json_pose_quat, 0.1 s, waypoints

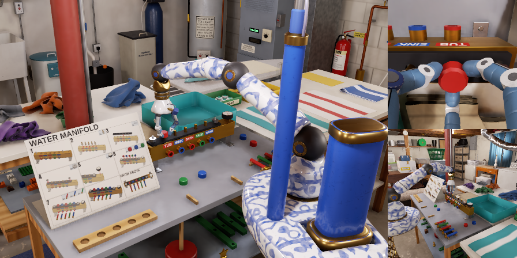R 522 385 143, -7 -2 -100, 10 99 -3, 26, tips 0 -21 146, 20 10 145, -17 10 145. Base. Camera -983 645 856, 88 -23 -41, -24 -97 2
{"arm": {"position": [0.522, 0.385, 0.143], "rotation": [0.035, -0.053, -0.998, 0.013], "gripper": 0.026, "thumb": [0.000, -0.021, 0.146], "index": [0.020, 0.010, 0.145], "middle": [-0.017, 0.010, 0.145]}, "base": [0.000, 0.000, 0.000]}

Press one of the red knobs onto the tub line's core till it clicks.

{"arm": {"rotation": [0.034, -0.052, -0.998, 0.013], "gripper": 0.013, "thumb": [0.000, -0.019, 0.145], "index": [0.017, 0.008, 0.144], "middle": [-0.014, 0.008, 0.144]}, "base": [0.000, 0.000, -0.001]}
